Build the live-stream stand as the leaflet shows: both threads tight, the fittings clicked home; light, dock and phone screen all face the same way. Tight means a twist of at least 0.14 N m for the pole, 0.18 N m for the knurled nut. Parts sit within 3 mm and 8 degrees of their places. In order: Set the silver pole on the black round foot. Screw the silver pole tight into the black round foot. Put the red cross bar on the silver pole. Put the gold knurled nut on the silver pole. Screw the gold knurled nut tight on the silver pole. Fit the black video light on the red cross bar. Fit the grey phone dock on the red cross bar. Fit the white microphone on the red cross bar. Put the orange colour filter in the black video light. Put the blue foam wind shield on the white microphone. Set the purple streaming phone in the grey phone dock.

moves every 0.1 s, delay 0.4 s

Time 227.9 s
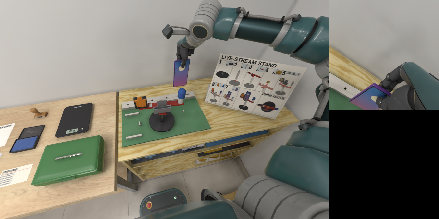C553 R514583373501600500479500598003t515536624i523553626m506554625r490542556l478541551e591535305 E487553

R476487450e491484499
R477497451499501500500e489485500
R478513458
R481526469
R488530487
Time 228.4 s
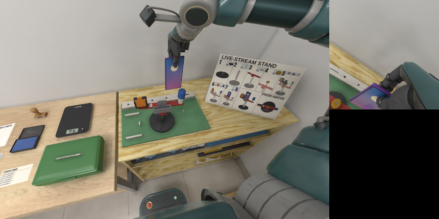C553 R504569350501600500480500598003t515536624i523553626m506554625r490543556l478541551e589526303 E487553

R494525501
R498514504
hold
hold
hold
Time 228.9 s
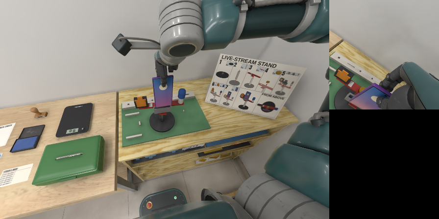C553 R495576333501600500481500598003t515536624i523553626m506554625r490543556l478541551e583522306 E487553

hold
hold
R498503503503501500500
R497506505505502500500
R498507503504502500500
